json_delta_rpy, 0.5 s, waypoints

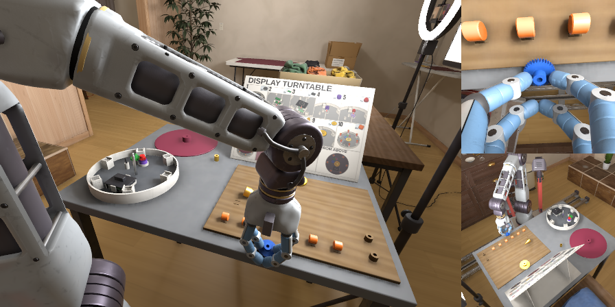R 549 -209 784, 2 1 -100, 24 -97 -1, 18, tips 18 -14 146, 18 20 147, -18 6 146, -18 -6 146. Base. Camera 246 -306 1168, 75 47 -48, 55 -83 5

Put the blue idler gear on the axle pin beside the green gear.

{"arm": {"position": {"x": 3.2, "y": 77.2, "z": 50.8}, "rotation": {"roll": -0.1, "pitch": 2.8, "yaw": -1.2}, "grip": 0.02, "thumb": {"thumb_x": 0.0, "thumb_y": 4.1, "thumb_z": -0.9}, "index": {"index_x": 0.0, "index_y": -6.4, "index_z": -2.0}, "middle": {"middle_x": 0.0, "middle_y": -3.3, "middle_z": -1.2}, "ring": {"ring_x": 0.0, "ring_y": 3.2, "ring_z": -1.2}}, "base": {"forward": 0.0, "left": -0.2, "turn_left": 0.0}}
